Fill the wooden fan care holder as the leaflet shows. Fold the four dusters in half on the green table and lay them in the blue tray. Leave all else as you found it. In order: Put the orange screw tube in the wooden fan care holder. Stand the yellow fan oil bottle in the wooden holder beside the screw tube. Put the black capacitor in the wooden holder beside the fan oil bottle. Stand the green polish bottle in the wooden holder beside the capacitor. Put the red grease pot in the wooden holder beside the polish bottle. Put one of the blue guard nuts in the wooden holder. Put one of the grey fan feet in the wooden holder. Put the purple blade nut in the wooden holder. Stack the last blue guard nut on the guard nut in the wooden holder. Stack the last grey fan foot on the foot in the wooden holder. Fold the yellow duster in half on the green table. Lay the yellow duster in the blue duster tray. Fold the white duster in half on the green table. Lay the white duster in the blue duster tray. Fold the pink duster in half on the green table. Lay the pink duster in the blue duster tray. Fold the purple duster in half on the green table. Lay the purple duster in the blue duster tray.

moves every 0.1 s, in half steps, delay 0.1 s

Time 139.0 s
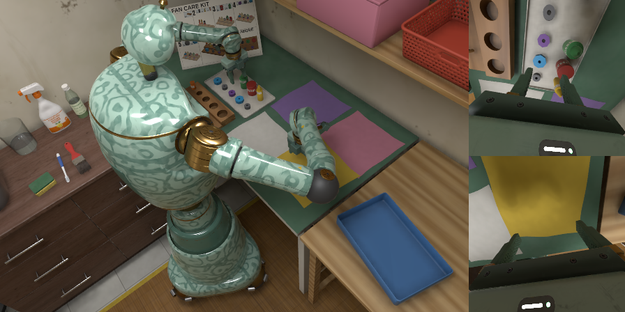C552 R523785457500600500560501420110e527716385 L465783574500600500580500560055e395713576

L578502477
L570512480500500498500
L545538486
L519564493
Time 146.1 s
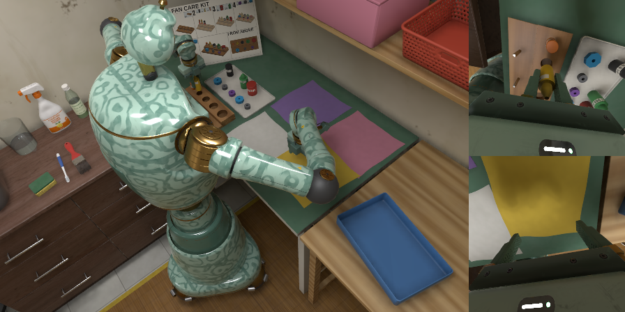C552 R523785457499600500560501420110e527716385 L414791580501600500580500561027e351703572

L500516500
hold
hold
hold
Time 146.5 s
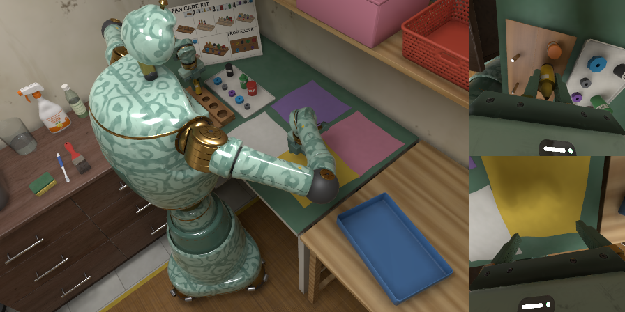C552 R523785457500600500560501420110e527716385 L414795580500600500579500561027e351704572

hold
L502502500
L504504503
L502504502
L500502500
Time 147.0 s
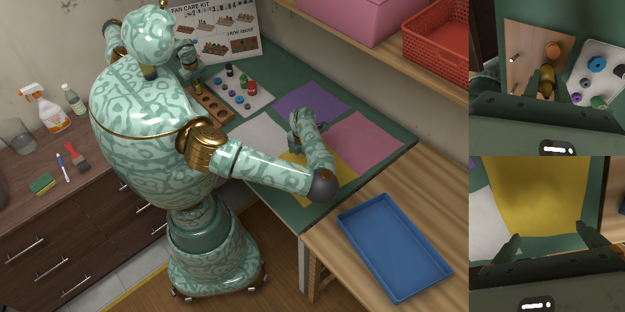C552 R523785457499600500560501420110e527716385 L414796580500600500579500561027e352705573

hold
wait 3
L498502500
L498506500
L500510498
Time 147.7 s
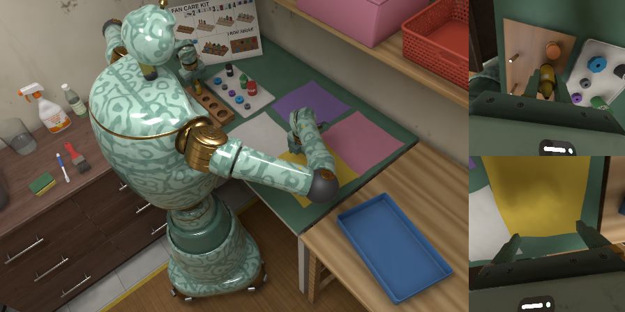C552 R523785457499600500560501420110e527716385 L414796580500600500579500561027e352705573

L500512498
L500514500
L498516500
L498514500
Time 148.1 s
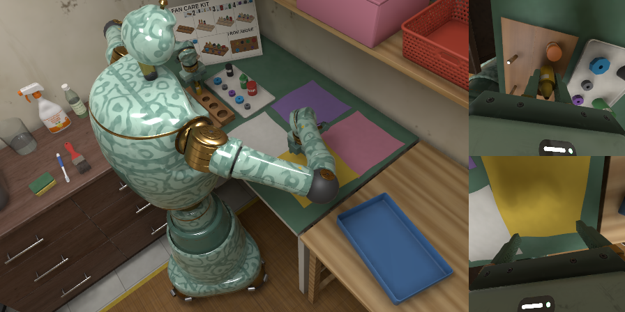C552 R523785457499600500560501420110e527716385 L414799580500600500579500561027e353706573

L500512500
hold
L500502500
hold
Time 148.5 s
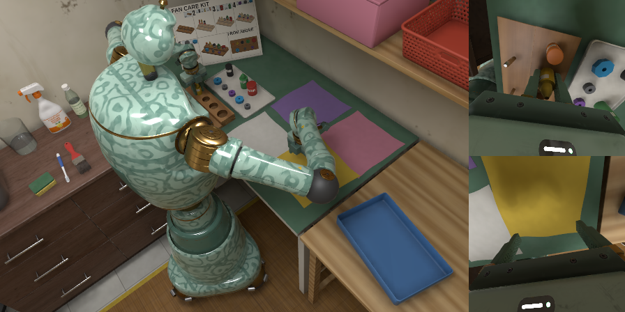C552 R523785457499600500560501420110e527716385 L414802580500600500580500561027e354707573

hold
L498498500500500500528
hold
hold
hold
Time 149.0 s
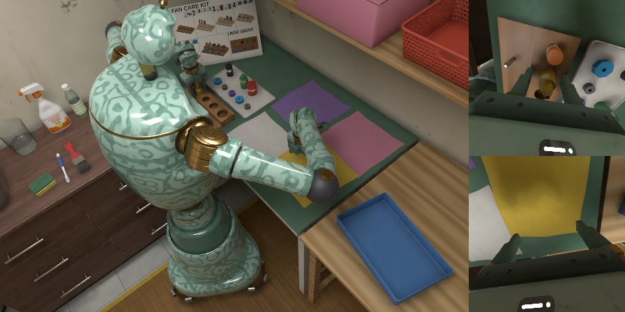C552 R523785457499600500560501420110e527716385 L414802580500600500580500561055e354707573

hold
hold
L500478498
L500456500
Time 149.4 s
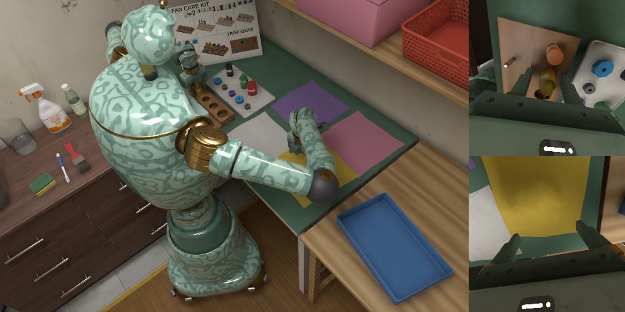C552 R523785457499600500560501420110e527716385 L414801580500600500580500561055e354707573

L500434500
L502420502
L512426512
L523444524
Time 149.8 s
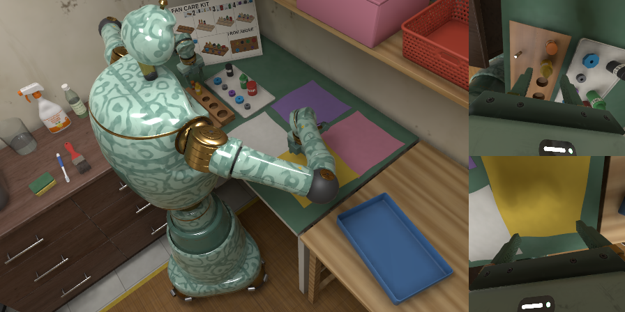C552 R523785457500600500560501420110e527716385 L415785581501600500579499561055e349701572

L540470540
L556490555500500500503
L561500562
L563500564502500500504
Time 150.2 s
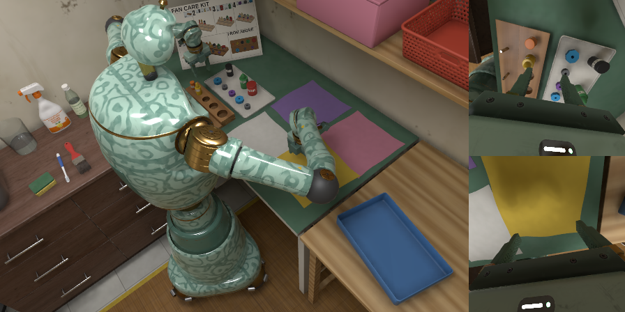C552 R523785457500600500560501420110e527716385 L424781590500600500580500561058e356703574

L561498564
L561498564
L561500564
L561502562
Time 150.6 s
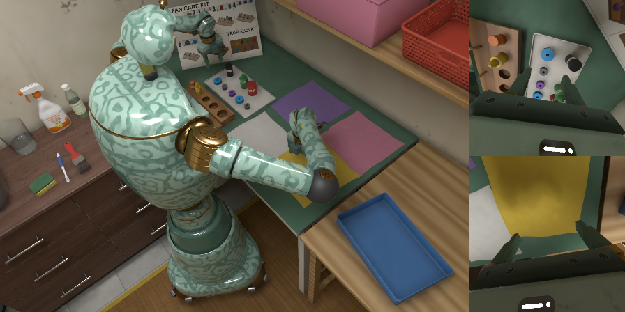C552 R523785457500600500560501420110e527716385 L438781604500600500580500561060e371707578

L556510557
L545522547502500500503
L528550530
L510574512
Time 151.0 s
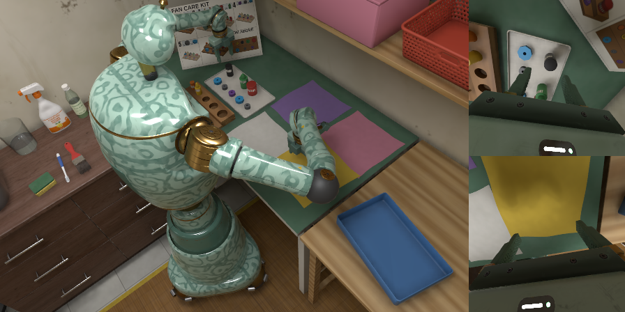C552 R523785457500600500560501420110e528716385 L449784615500600500579500561064e389711578

L500580502
L498572500
L498558500
L498542500
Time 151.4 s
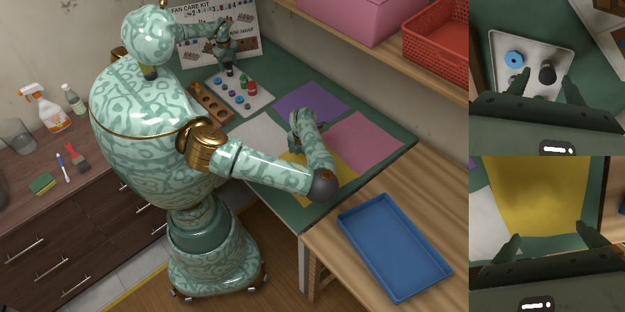C552 R523785457500600500560501420110e527716385 L449800616500600500580500561063e396719574

L498522500
hold
hold
hold
hold
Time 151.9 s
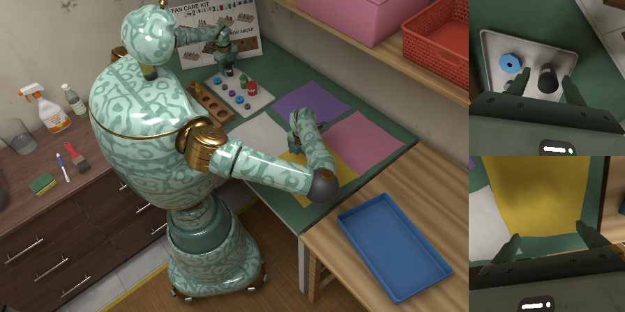C552 R523785457499600500560501420110e527716385 L449805616500600500580500561063e399722572

L500498502
L499498504500500500497
hold
L500500502500500500497
hold
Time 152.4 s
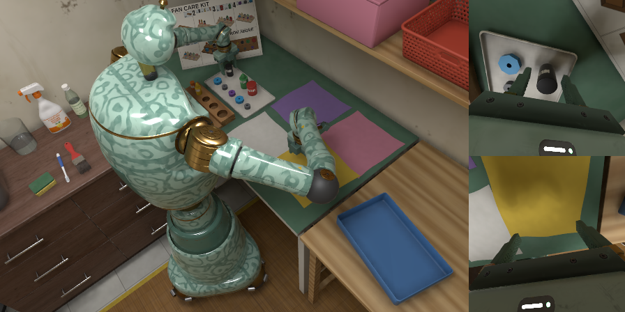C552 R523785457499600500560501420110e527716385 L449804617500600500580500561060e399722572

L500498500500500500497
hold
L500498498500500500497
hold
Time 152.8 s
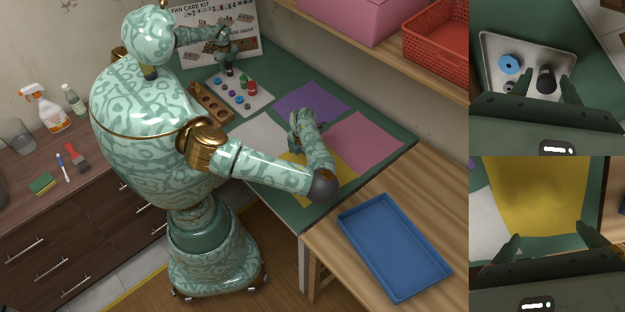C552 R523785457499600500560501420110e527716385 L449804617500600500580500561052e400722572

L500500500500500500497
hold
L500498500500500500497
hold
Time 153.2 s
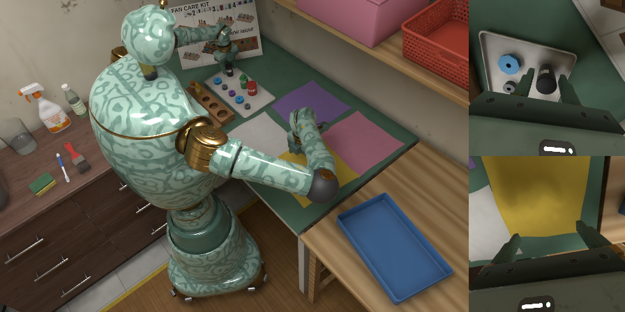C552 R523785457499600500560501420110e527716385 L449805617500600500580500561049e400722572

L498500500500500500497
hold
L500500498500500500497
L500498498
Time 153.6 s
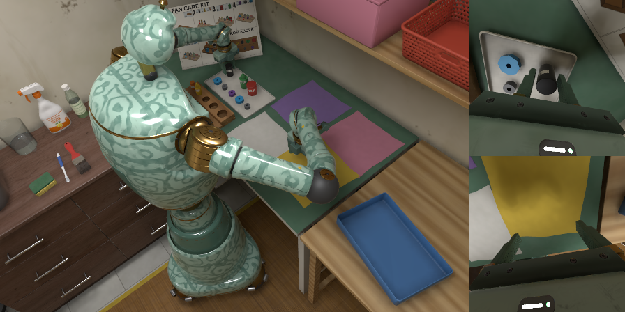C552 R523785457499600500560501420110e527716385 L449805617500600500580500561043e400722572

L500498500500500500497
hold
L500498500500500500497
hold
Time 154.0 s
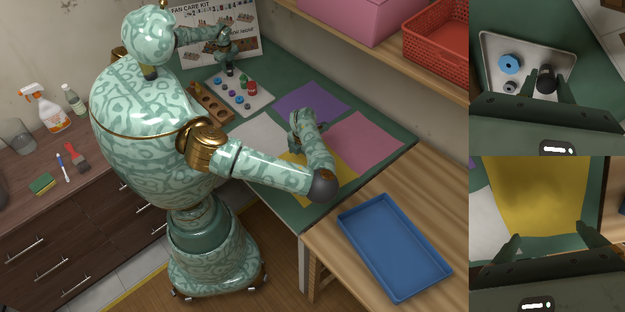C552 R523785457499600500560501420110e527716385 L449804617500600500580500561037e400722572

L498500500500500500497
hold
L500498498500500500497
hold
hold
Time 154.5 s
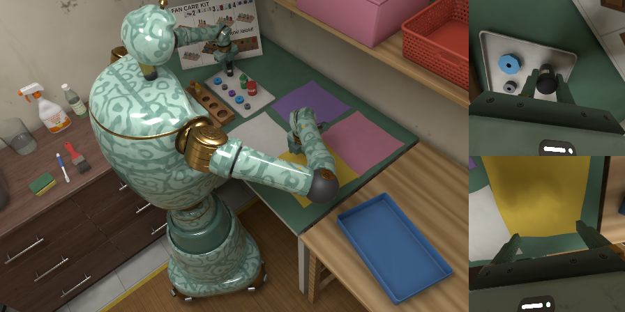C552 R523785457499600500560501420110e527716385 L449804617500600500579500561033e400722572

L500500500500500500497
hold
hold
L498482500
L498464500
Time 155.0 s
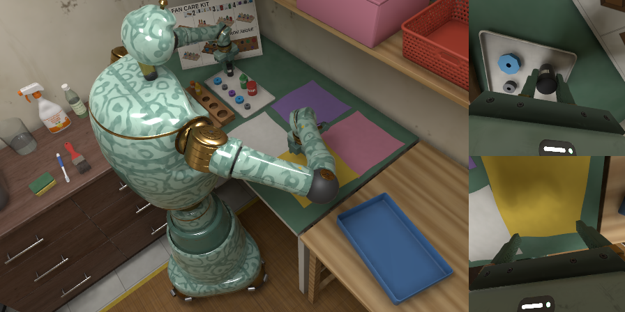C552 R523785457499600500560501420110e527716385 L449804617500600500579500561033e400722572

L498446498500502498500
L497438493
L492446483
L487464466
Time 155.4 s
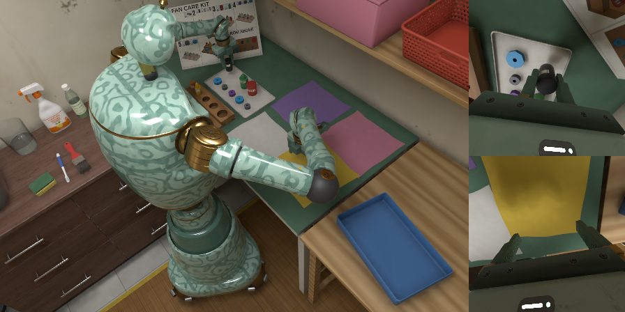C552 R523785457499600500560501420110e527716385 L449793616501600501580499560033e392715576

L479480450
L475492440
L472498433
L472500431
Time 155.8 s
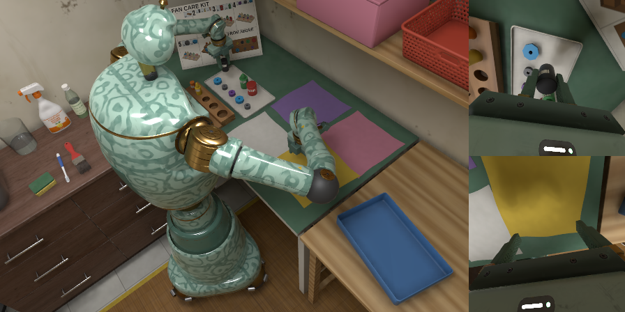C552 R523785457499600500560501420110e527716385 L445789607500600501580499560033e383712577

L472500431
L472500433
L469500435
L465500436
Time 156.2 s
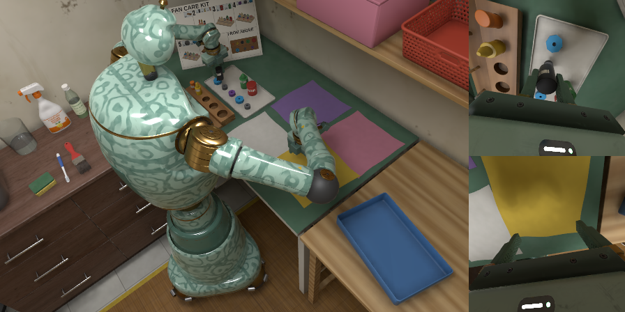C552 R523785457499600500560501420110e527716385 L439789592500600501580499560033e372711577

L461500439
L456500443
L454500444
L457504449
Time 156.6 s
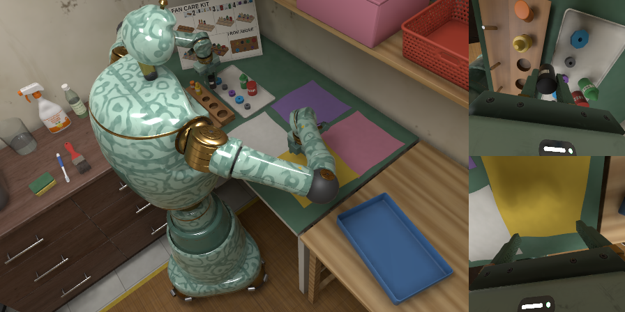C552 R523785457499600500560501420110e527716385 L431789579500600501580499560033e363709575

L466512458
L474520470
L486526484
L495526495
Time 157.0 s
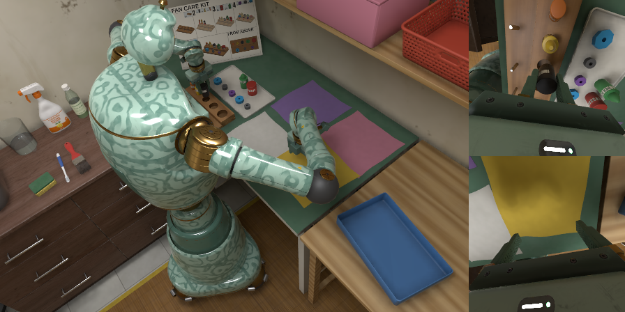C552 R523785457499600500560501420110e527716385 L423793569500600501580499560033e357709574

L500516500
L500504500
hold
hold
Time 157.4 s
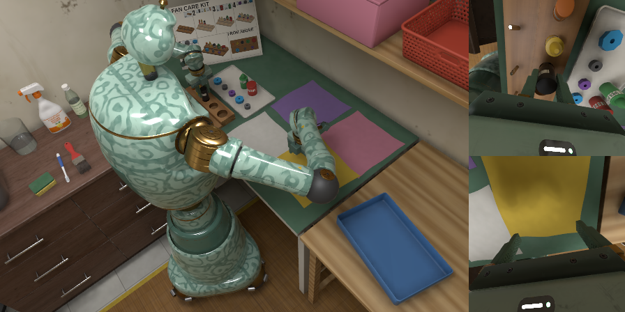C552 R523785457499600500560501420110e527716385 L422796569500600500580500560033e358709574

L500500500
L500502502
hold
L500500500
hold
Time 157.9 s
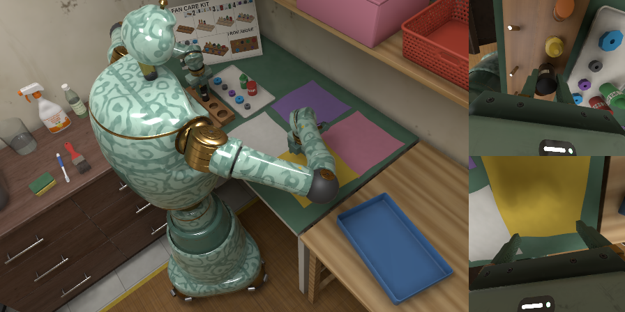C552 R523785457499600500560501420110e527716385 L422796570500600500580500560033e358710574

hold
L500504498
L500508498
L498510500
L498512500
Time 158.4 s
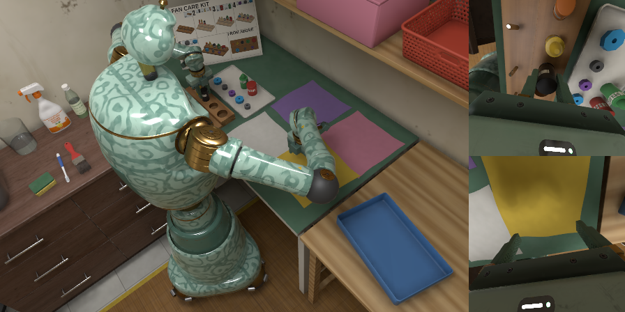C552 R523785457499600500560501420110e527716385 L423797569500600500580500560033e358710574

L500514500
L500514500
L500514500
L500512498
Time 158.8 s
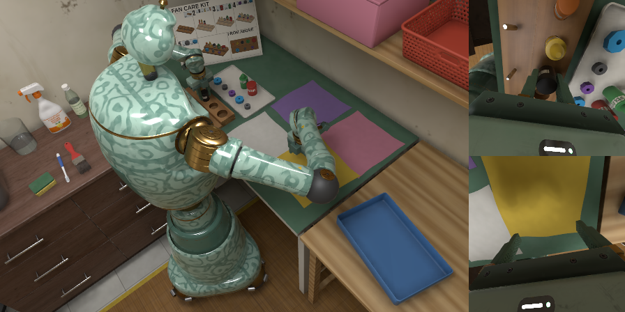C552 R523785457499600500560501420110e527716385 L423801569500600500580500560033e359712574

L500506498
L500502500
hold
hold
L498498500500500500525
